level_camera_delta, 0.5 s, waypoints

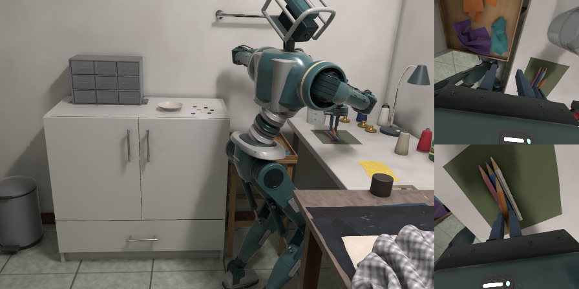R 608 603 1907, 0 100 -1, 99 0 -17, 12. L 415 467 2034, 0 100 -1, 100 0 7, 41. Base. Camera 1416, 1 35 94, 100 -4 0

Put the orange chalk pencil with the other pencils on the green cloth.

R498504521500473499497 L500500500 B500500500
